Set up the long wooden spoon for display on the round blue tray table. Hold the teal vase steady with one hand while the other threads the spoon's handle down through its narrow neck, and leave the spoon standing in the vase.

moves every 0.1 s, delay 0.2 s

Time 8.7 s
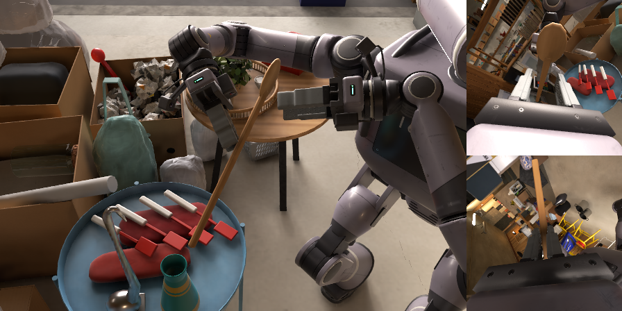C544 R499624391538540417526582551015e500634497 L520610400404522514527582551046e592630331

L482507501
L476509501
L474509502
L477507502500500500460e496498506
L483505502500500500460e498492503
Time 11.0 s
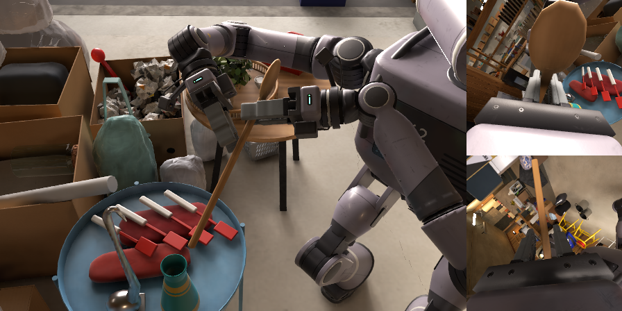C544 R498624391538540417527582551036e500634497 L504615401404522514526582551019e589629334

R490498517499499504500 L499499498501499499500
R489506515498498508500 L496498493504498498500
R488514511497497513500 L493497487508498497500
R488522505496497516500 L489497479512497495500
R489526502495497517500 L486496474514495494500
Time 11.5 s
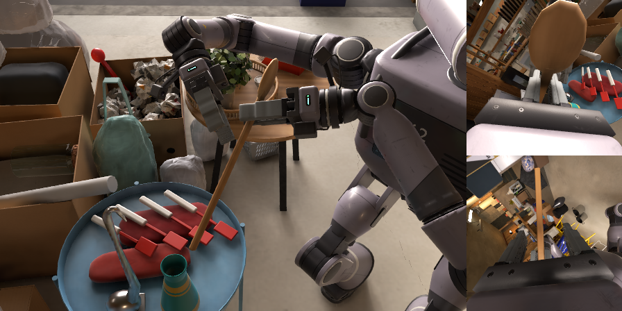C544 R494624398536542417517585550072e502632502 L503614399404523514527579555019e589629334

R490528501495496518500 L485495473516495493500
R489529500495496518500 L484494471517495493500
R489529500495496518500 L484494470517494493500
R490528500495496518500 L484494471517494493500
R490528500495496519500 L485494472517495493500
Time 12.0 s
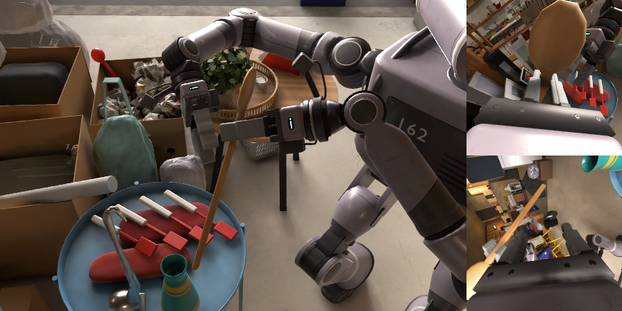C544 R488639399528544415485590542072e506631507 L495612384406531514530556577019e590631332

R489528500495496519500 L485494472516495493500
R489528501495496519500 L484494471517494493500
R489528501495496518500 L484494472517494493500
R489527500496496518500 L486494472516495494500
R489527500495496518500 L487494475514495494500
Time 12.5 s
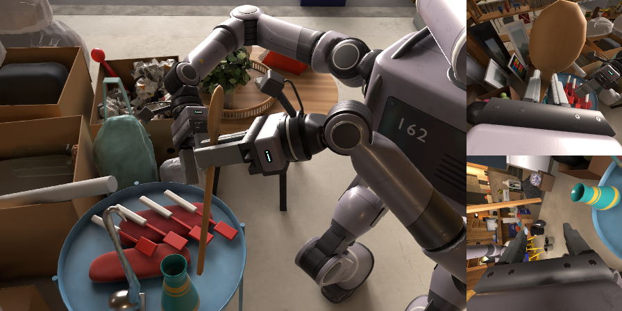C544 R482654399519544412452582530072e507631510 L487609369409539516526523594019e590629333

R490527500495496518500 L490496481511496496500
R489528500495496519500 L493497487508497497500
R489528500495496519500 L496498492
R490528500495496519500 L498499497501500499500
R490527500495496519500 L500500500500500500500
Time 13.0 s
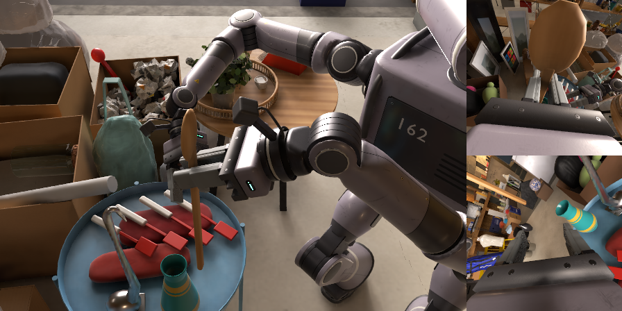C544 R476669399512540409425563518072e507634509 L481607358412543518521501598019e588624336

R489527500495496519500
R490526500495496518500
R490526499496496519500
R491523495496496519500
R493520491495496518500
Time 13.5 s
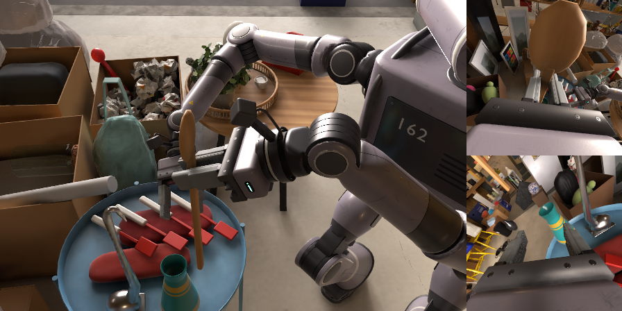C544 R470684399506534406407536507072e507642507 L481607358412543519521500598019e588624336

R496515486495496517500
R498510483496497515500
R500506485497498512500
R500503489498499508500
R500501494 L500500500
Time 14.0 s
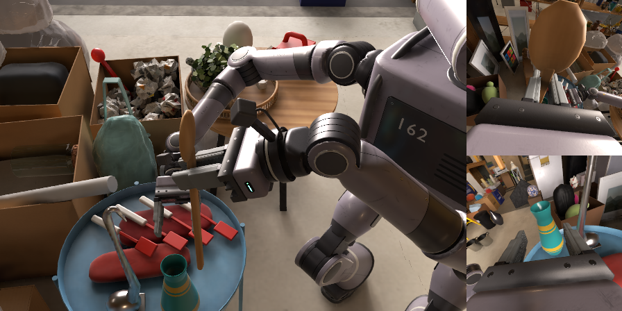C544 R468693392503527404400506499072e508656501 L481607358412543519521500598019e588624336

hold
R500499500500500500500
hold
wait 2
R500501494500498500500
R500503486500496500500
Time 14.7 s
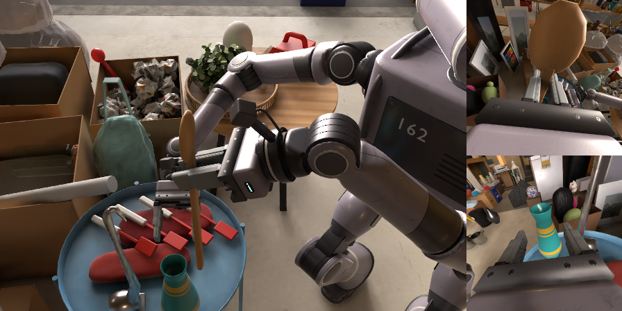C544 R468693390502526404400500498072e508659499 L481607358412543519521500598019e588624336

R500506475500495500500
R501507468500495500500
R502507466500497501500
R502507469500499501500
R502507475
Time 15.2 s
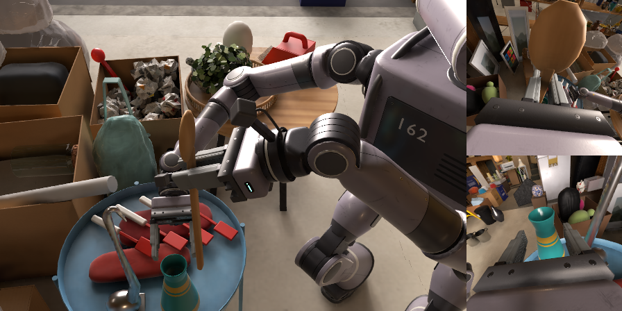C544 R468695378509526404400500490072e505663489 L481607358412543518521500598019e588624336

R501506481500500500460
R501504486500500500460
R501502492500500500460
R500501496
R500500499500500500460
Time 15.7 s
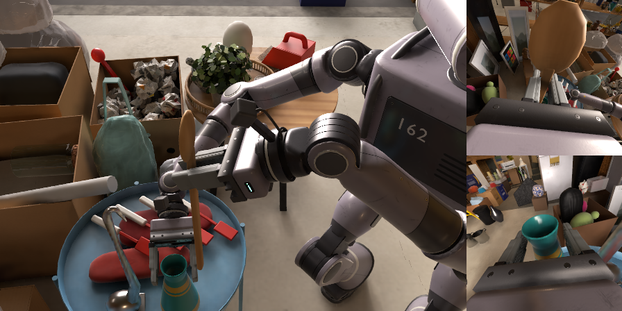C544 R469698367510526404401500490072e504668478 L481607358412543519521500598019e588624336

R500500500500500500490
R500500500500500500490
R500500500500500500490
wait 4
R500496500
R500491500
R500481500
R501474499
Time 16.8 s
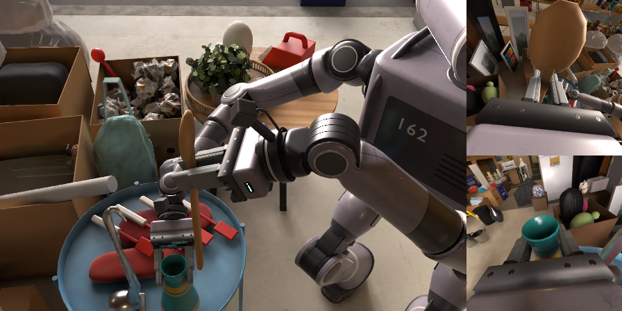C544 R469699367510526404401500490052e504668477 L481607358412543519521500598019e588624336

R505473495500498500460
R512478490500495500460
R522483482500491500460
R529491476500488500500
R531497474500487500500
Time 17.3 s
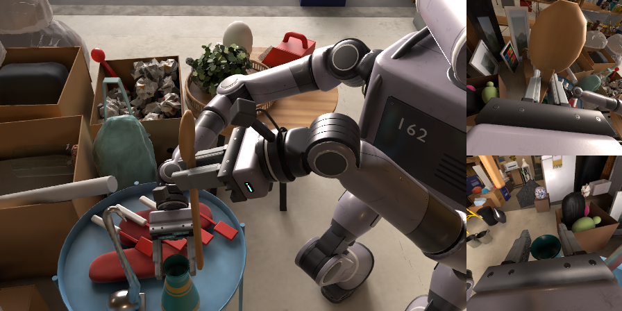C544 R471687364513526404401500486056e501662478 L481607358412543519521500598019e588624336

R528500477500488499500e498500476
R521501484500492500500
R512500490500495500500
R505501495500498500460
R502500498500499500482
